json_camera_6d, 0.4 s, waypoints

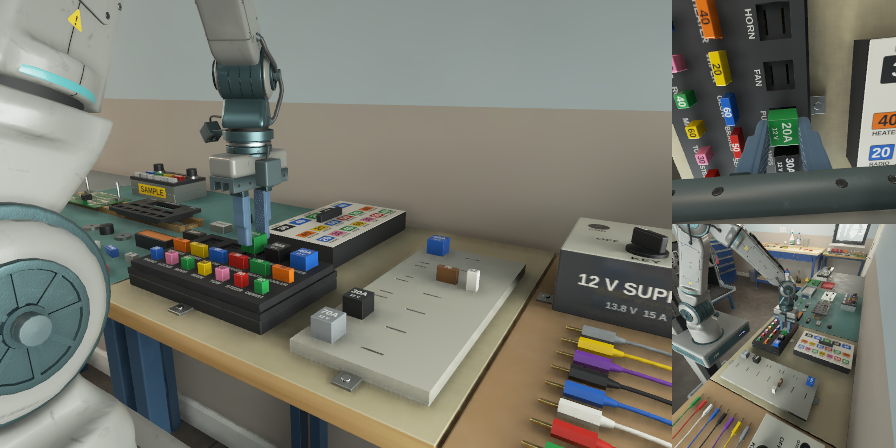R -122 14 678, 0 96 28, 56 -23 79, 27. Base. Camera 275, 0 -96 -29
{"arm": {"position": [-0.122, 0.014, 0.678], "rotation": [-0.828, -0.159, 0.538, 0.561, -0.234, 0.794], "gripper": 0.027}, "base": [0.000, 0.000, 0.000]}

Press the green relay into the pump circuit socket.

{"arm": {"position": [-0.122, 0.024, 0.681], "rotation": [-0.828, -0.159, 0.538, 0.561, -0.233, 0.794], "gripper": 0.000}, "base": [0.000, 0.000, 0.000]}
